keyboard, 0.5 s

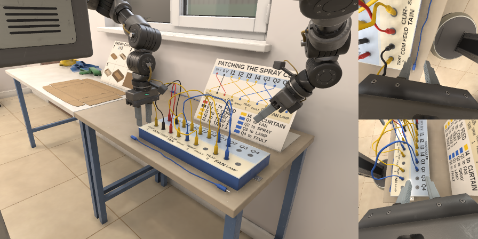R 253 291 700, -53 77 37, 57 0 82, 36. L -122 367 818, 0 100 0, -69 0 -72, 31. Base. Camera 1208, 1 40 92, 100 -1 0

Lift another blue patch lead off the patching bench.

L> d4 f16 s6 q1 x8
